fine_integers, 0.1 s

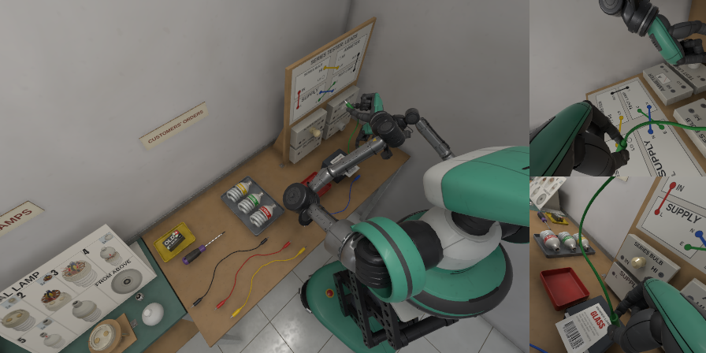R 499 -93 182, -6 30 -95, 59 78 21, 0, tips 15 37 124, 16 59 125, 7 45 63, -10 43 56, -22 41 51. L 507 12 431, 84 39 -37, -44 90 -3, 1, tips 15 -35 124, 16 -57 126, 7 -45 62, -10 -43 56, -22 -42 51. Base. Camera -44 505 1053, 53 -15 -84, -34 -94 -4
49917,-9252,18201,-9091,-28211,-4142,10,1462,3722,12388,1569,5943,12482,680,4521,6270,-996,4275,5607,-2163,4142,5128,50701,1239,43052,-4577,19001,2664,104,1518,-3491,12430,1582,-5727,12568,660,-4462,6235,-1005,-4309,5561,-2211,-4206,5051,0,0,0

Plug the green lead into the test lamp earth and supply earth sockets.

49911,-9591,19511,-7542,-30880,-2823,3,1595,5097,11921,1749,4770,12061,678,4537,6245,-1004,4331,5574,-2096,4054,5203,50489,4217,39384,-3434,20150,2690,0,1651,-4973,11940,1848,-4264,12004,655,-4467,6232,-1017,-4331,5550,-2176,-4207,5043,-2,9,-2
